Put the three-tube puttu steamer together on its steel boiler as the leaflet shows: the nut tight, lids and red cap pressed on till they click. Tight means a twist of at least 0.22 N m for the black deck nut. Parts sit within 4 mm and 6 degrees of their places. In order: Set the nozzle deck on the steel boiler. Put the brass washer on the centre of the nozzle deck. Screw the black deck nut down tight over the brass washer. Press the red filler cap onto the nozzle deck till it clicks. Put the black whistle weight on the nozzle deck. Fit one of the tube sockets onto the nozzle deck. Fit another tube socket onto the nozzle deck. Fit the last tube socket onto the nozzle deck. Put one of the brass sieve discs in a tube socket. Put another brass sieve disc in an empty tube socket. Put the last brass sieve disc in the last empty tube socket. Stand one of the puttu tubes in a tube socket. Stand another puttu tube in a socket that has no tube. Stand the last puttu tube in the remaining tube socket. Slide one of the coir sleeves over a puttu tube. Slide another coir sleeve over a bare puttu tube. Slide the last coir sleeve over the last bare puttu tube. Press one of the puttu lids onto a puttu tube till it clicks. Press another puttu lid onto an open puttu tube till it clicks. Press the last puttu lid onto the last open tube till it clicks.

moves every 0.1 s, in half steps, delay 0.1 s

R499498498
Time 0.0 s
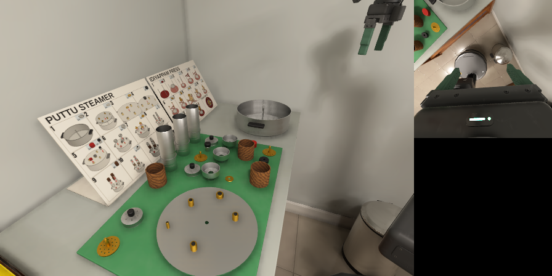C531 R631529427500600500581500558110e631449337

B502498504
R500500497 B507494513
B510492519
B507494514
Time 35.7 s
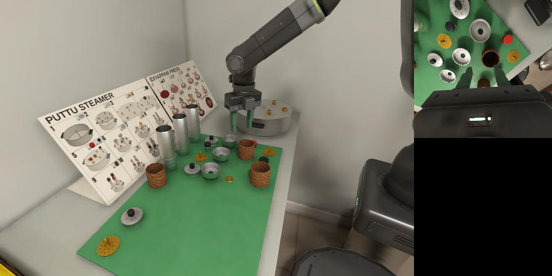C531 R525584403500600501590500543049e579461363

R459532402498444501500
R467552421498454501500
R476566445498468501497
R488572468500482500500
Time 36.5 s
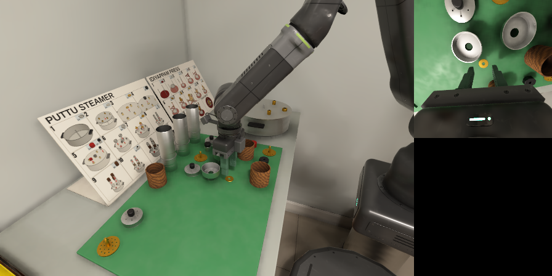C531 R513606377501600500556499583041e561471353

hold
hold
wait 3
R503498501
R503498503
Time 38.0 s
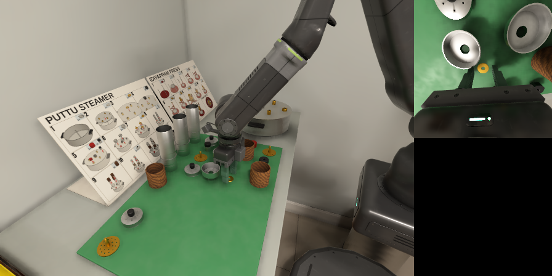C531 R514613377500600500556500583041e557475354

R503504501
hold
R502498499500500500460
R502498499500500500460
R503498501500500500460
hold
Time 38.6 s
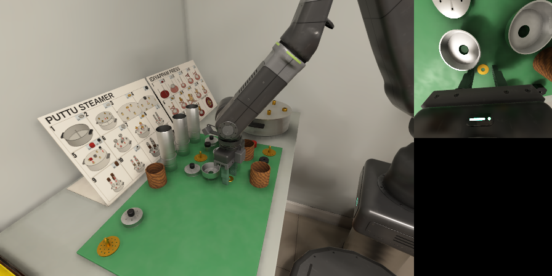C531 R514614377500600500556500583041e555476354

R502500499500500500471
hold
hold
hold
R503476501
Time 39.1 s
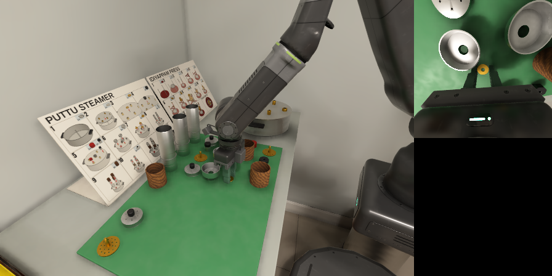C531 R514614378500600500556500583026e555476354

R504450505
R512428519
R521422537500498500500
R533434562500496500500
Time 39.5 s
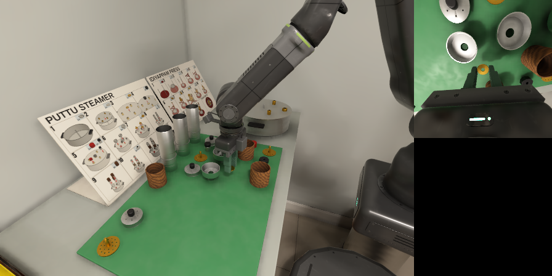C531 R515603380500600500556500583026e562470354

R543454582500496500500
R547470593500496500500
R548476595500496500500
R548478595500494500500
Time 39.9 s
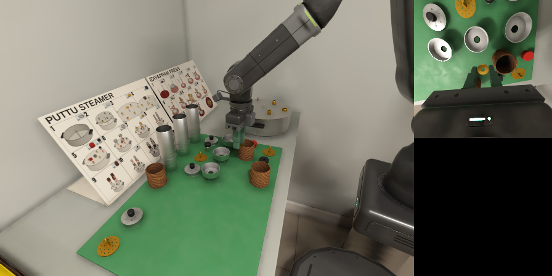C531 R524593399500600500553501585026e572464362

R550478594502494499500
R550478594502494499500
R548478595
R548478595502496499500
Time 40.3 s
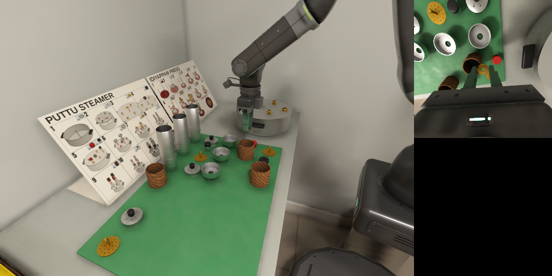C531 R535589420500600499549501587026e579463372

R548478595502494499500
R550478594502494499500
R549478592500494500500
R547478593500496500500
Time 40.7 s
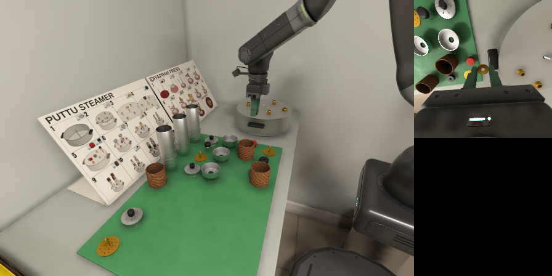C531 R546584441500600500546500589026e584464382

R548478595502496499500
R548478595502494499500
R547478591502494499500
R543480582502496499500
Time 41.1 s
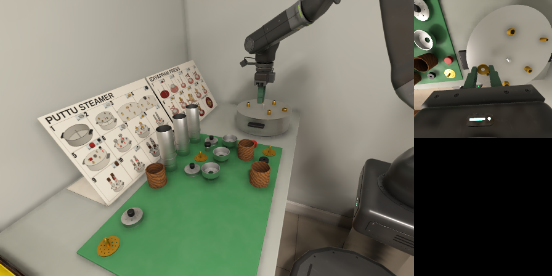C531 R556579463500600500542500591026e589468392

R536484570500496500500
R525494548
R515502528
R506502510
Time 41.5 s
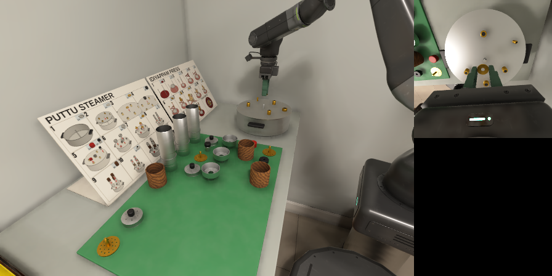C531 R563577477500600499540501592026e591472401

R502500499502500499500
hold
hold
hold
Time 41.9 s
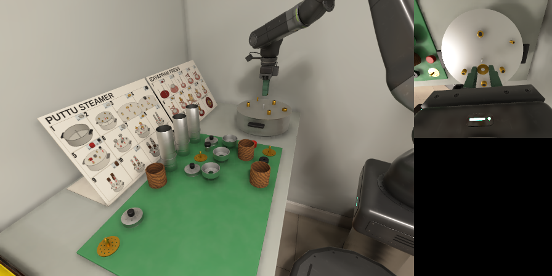C531 R563578477500600500540500592026e591473402

hold
R499498496
hold
hold
R500498496
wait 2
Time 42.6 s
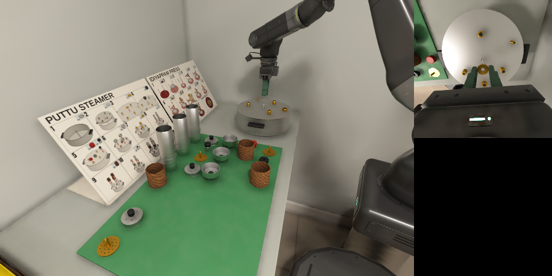C531 R563578477500600500540500592026e591472402

R499514498
R500532500499500498500
R500542500
R501544497
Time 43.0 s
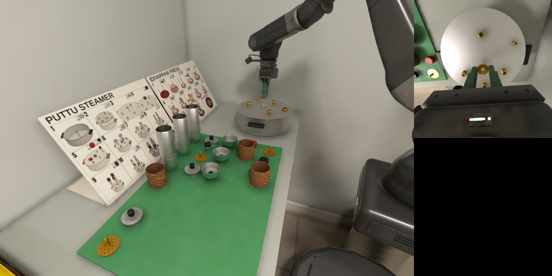C531 R563581477501600500540500592026e590474403

R501536497500500500500
R501526497
R501520497
R500522496
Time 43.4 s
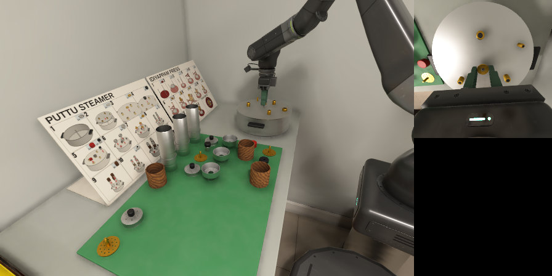C531 R563589477501600499540500592027e588477406

R499520498
R499516498
hold
hold
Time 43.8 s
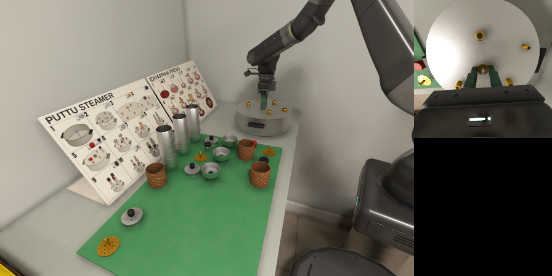C531 R563594477501600499540500592027e587479408

R501500497500500500513
hold
hold
hold
hold
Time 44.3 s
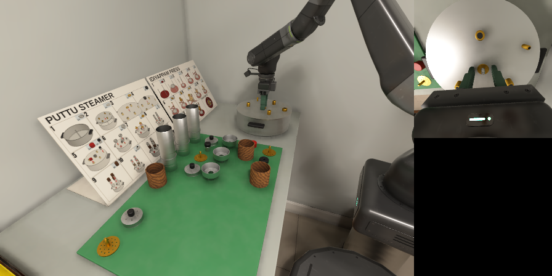C531 R563594477501600499540500592039e587479408

hold
R499498498
R499478498
R500454496500498500500
R500438489500492500500
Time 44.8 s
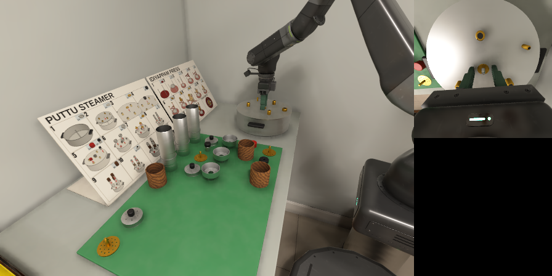C531 R563593477501600499540500592039e588479407

R498438477500484500500
R491456454500468500500
R486480430500450500503
R480498411500434500500
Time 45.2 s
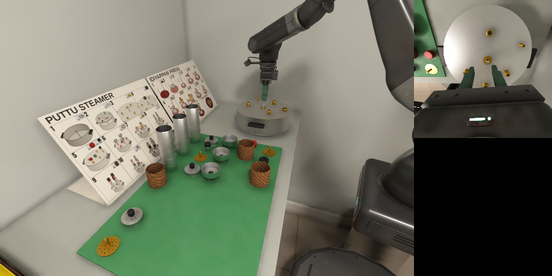C531 R562581472501600500527500596039e590472400

R480508400500426500504
R479512397500424500500
R479512397500422500500
R479510397498422501500
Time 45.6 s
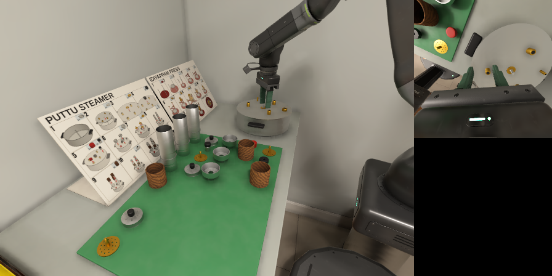C531 R557582451501600500473500596043e590464388

R478510395498422501503
R478512395498422501500
R481512396498422501500
R479510397499422503500
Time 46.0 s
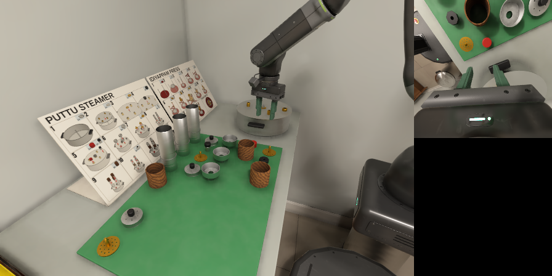C531 R552585428501600500423501563046e589460376

R479512397499422503503
R481520402500426500500
R483530412500434500500
R488546436498452501500
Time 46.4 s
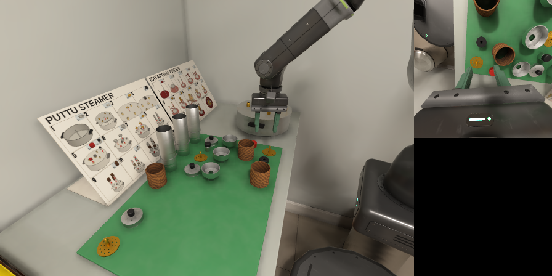C531 R547589406500600501400500509049e588457365

R493558460498470501500
R497554482498486501500
R502538493
R502518499
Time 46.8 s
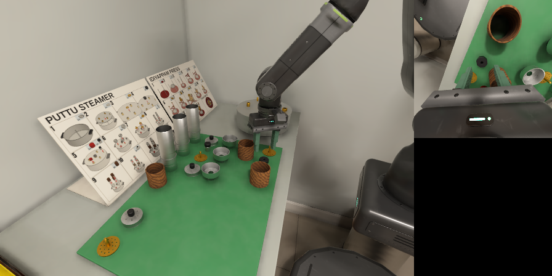C531 R545599396500600500401500483049e579461364

hold
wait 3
R502500499
R503500501
hold
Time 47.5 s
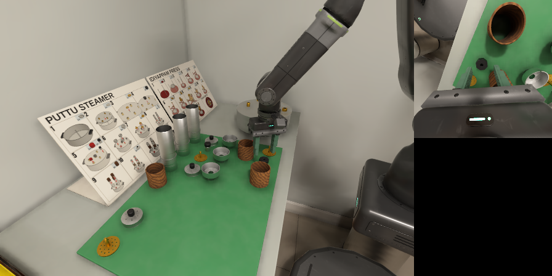C531 R545602396500600500401500483049e577462365

hold
hold
R504512499500498500500
R506526498
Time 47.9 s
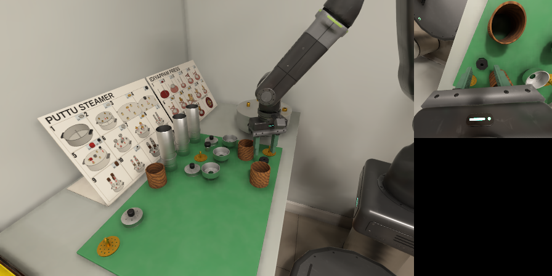C531 R545602396500600500401500483049e577462365

R506536498500498500500
R504536499
R502530499
R502520499
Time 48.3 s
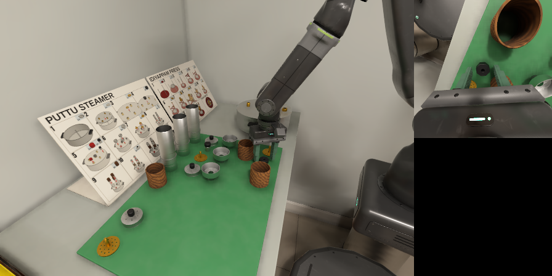C531 R546610396500600500402500481049e571467367

hold
hold
R502498499500500500460
R502500499500500500460
R502500499500500500460
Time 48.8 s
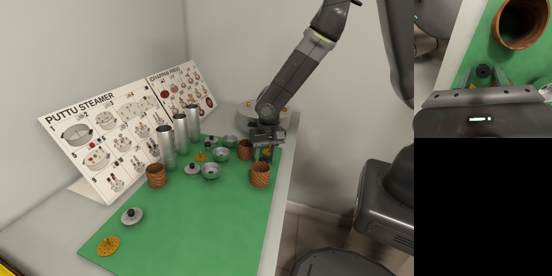C531 R546612396500600500402500481049e569468368

hold
hold
R502498499500500500469
hold
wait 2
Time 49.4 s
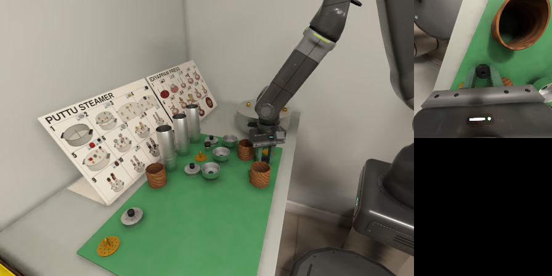C531 R546612396500600500402500481030e569468368

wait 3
R502476499
R503450503
R505424513
R507408529
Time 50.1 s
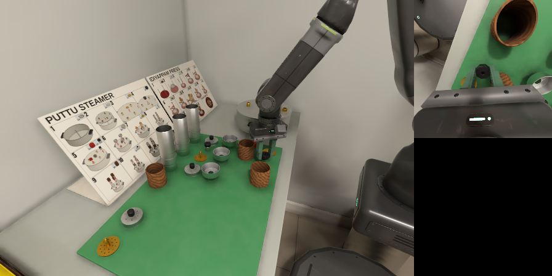C531 R546605396500600500402500481030e573465367

R512412551
R516428573500498500500
R518450590
R522466599
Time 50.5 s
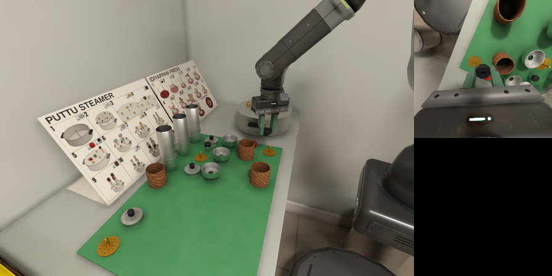C531 R549587410499600500402499481030e588457366

R523476603
R523480603
R523482603502498499500
R523480603
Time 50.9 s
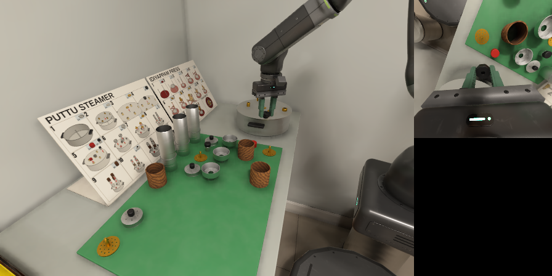C531 R554582432500600499402500480030e591459376

R523480603
R522480601
R522480601
R522480601
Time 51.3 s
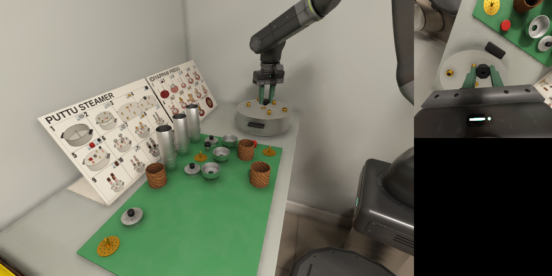C531 R559578456500600500402500480030e591464387

R521482591
R517486575502498499500
R512494551
R507502529
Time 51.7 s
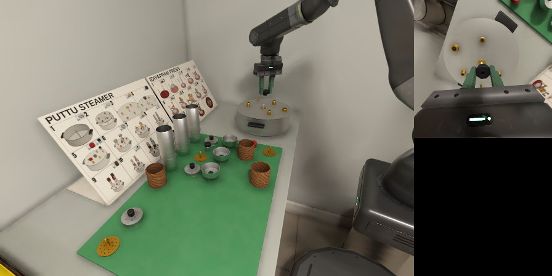C531 R562575473500600500402500479030e592470399

R503504512
R501500502
hold
hold
hold
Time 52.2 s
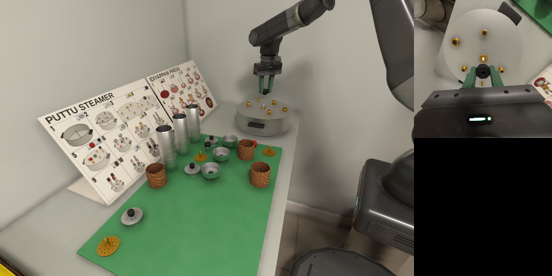C531 R563576478500600500402500479030e592472401

hold
R500498496
hold
R499498496
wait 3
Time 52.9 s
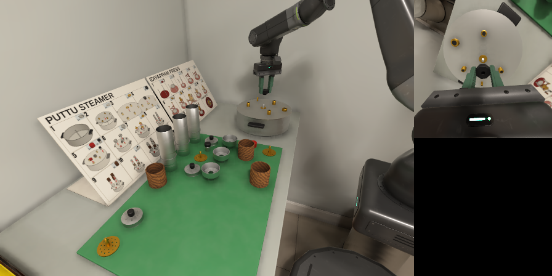C531 R563576477500600500402500479030e592472401

R501518497
R500538496
R500546496
R501544497
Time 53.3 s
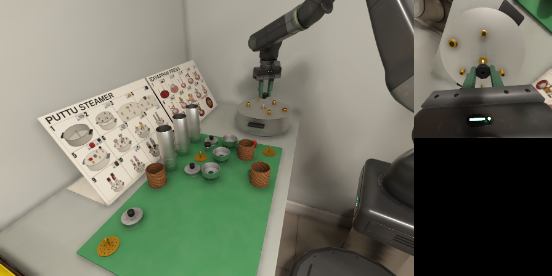C531 R563581477500600500402500479030e591473403

R501536497
R501526497
R501518497
R501514497
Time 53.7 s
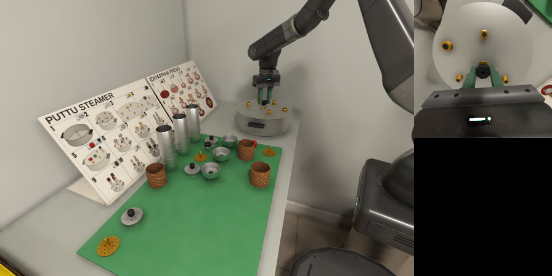C531 R563589477500600500402500479030e589476406

R499508498
R499502498
hold
hold
R499500498500548500500
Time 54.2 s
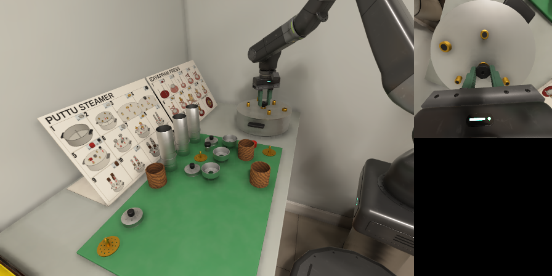C531 R563591477500600500402500479030e588477406

R499500498500594500500
R499500498500610500500
R501500497500610500500
R501500497500610500500
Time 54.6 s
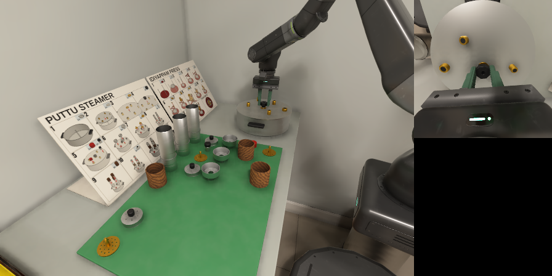C531 R563591477500600500410500544030e588477406

R501500497500610500500
R501500497500610500500
R501500497500610500500
R500500496500610500500
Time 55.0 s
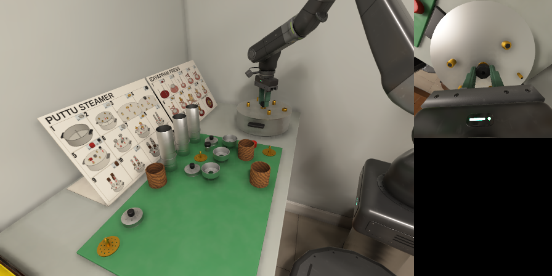C531 R563591477500600500463500593030e588477406

R502500495500610500500
R502500495500610500500
R502500495500610500500
R502500495500610500500
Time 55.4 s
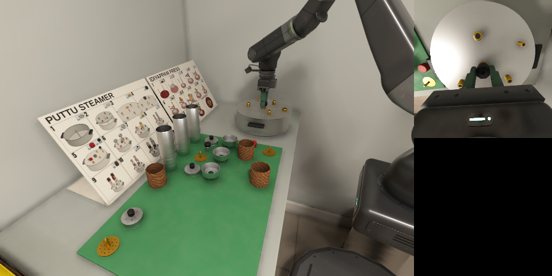C531 R563591478500600500554500584030e588477406

R502500495500610500500
R502500493500612500500
R502500493500612500500
R500500494500610500500
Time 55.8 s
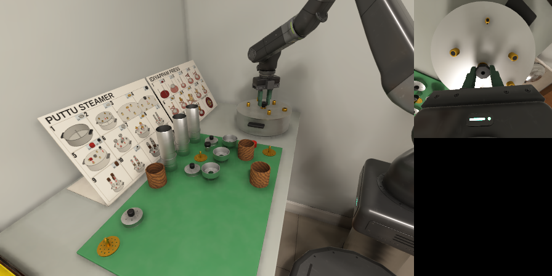C531 R563591478500600500597500525030e588477406

R500500494500610500500
R500500494500610500500
R500500494500610500500
R500500494500610500500
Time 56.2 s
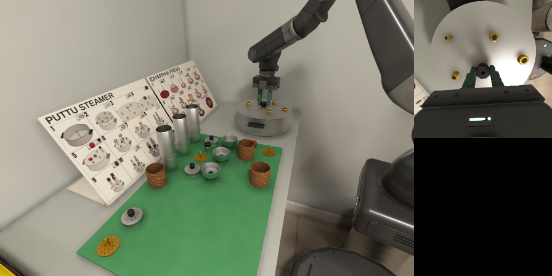C531 R563591478500600500576500436030e588477407

R500500494500610500500
R498500494500610500500
R498500494500610500500
R498500494500610500500
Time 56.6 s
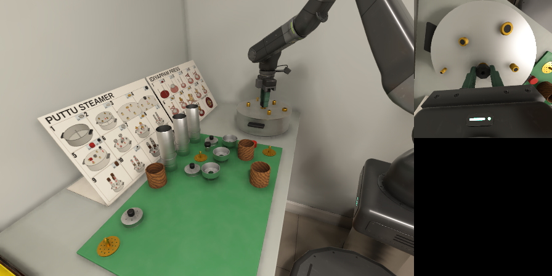C531 R563591477500600500502500400030e588477406

R499500496500602500500
R499500496500562500500
R499500496500522500500
hold
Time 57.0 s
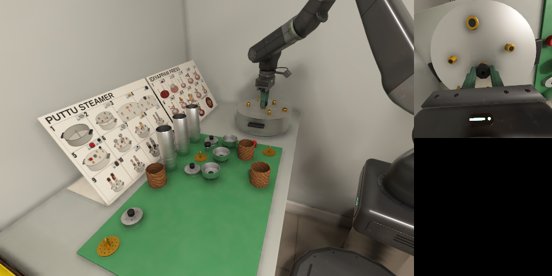C531 R563591477500600500446500416030e588477407

hold
R499500496500498500512
R499498496500490500500
R499498496500452500500
R499498496500410500500
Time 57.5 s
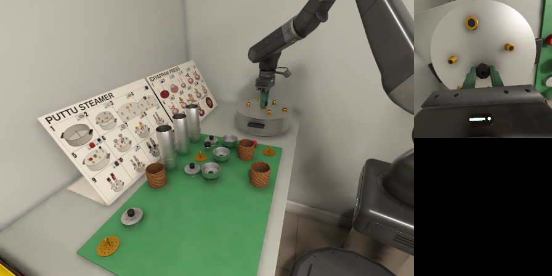C531 R563591477500600500447500415030e588477406

R499498496500390500500
R499498498500388500500
R501498497500390500500
R501498497500390500500
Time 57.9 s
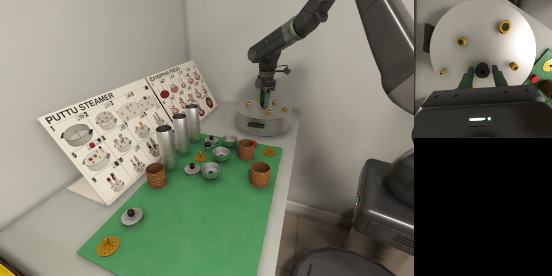C531 R563591477500600500520500402042e588477406

R499498498500390500500
R499498498500390500500
R501498497500390500500
R501498497500390500500
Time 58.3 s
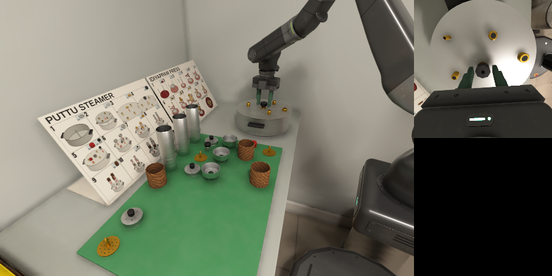C531 R563591477500600500587500450042e588477406

R501498497500390500500
R501498497500390500500
R501498497500390500500
R499498498500390500500
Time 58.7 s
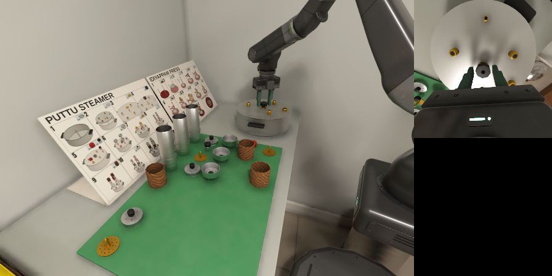C531 R563591477500600500595500532042e588477406

R499498498500390500500
R501498497500390500500
R501498497500390500500
R501498497500390500500
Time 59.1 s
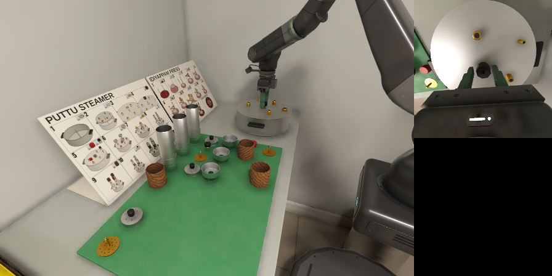C531 R563591477500600500539500592042e588477406

R499498498502390499500
R499498498502390499500
R501498497500390500500
R501498497500390500500
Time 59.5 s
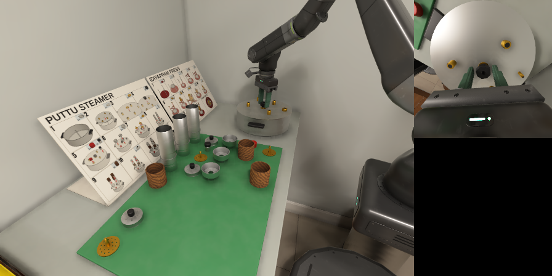C531 R563591477500600500457500590042e588477406

R501498497500392500500
R501498497500390500500
R501498497500390500500
R499498498500398500460
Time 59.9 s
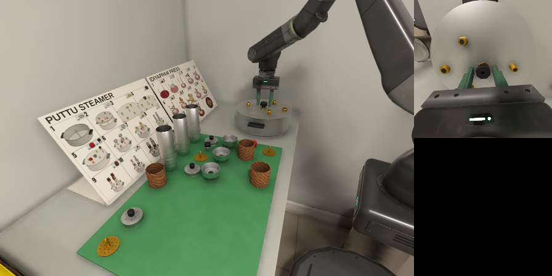C531 R563591477500600500404500527042e588477406

R499498498501438502460
R501498497501478502460
hold
R501498497500500500461
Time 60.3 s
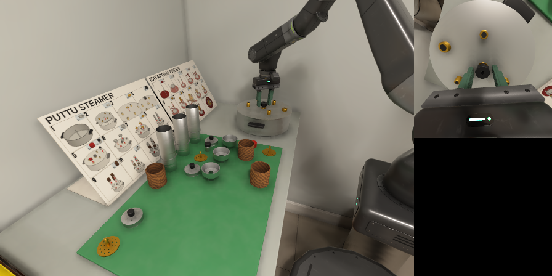C531 R563591477500600500402500479039e588477406

hold
hold
hold
R499498498500548500500
R499498498500594500500
